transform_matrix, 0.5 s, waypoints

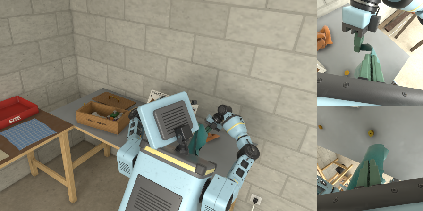R 533 30 204, -26 42 -87, 28 -83 -49, 2. L 467 59 291, 38 -59 -71, -84 -54 0, 2. Base. Camera -804 -409 1137, 75 45 -48, 54 -84 6
right matrix: 0.924 0.281 -0.260 0.533 0.370 -0.828 0.422 0.030 -0.097 -0.486 -0.869 0.204; gripper: 0.002
left matrix: 0.387 -0.839 0.382 0.467 -0.593 -0.544 -0.594 0.059 0.706 0.004 -0.708 0.291; gripper: 0.002
base: 0.000 0.000 0.000

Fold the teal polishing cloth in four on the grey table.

right matrix: 0.927 0.294 -0.233 0.534 0.366 -0.848 0.384 0.019 -0.085 -0.441 -0.893 0.224; gripper: 0.003
left matrix: 0.388 -0.839 0.381 0.467 -0.591 -0.544 -0.596 0.058 0.707 0.006 -0.707 0.292; gripper: 0.003
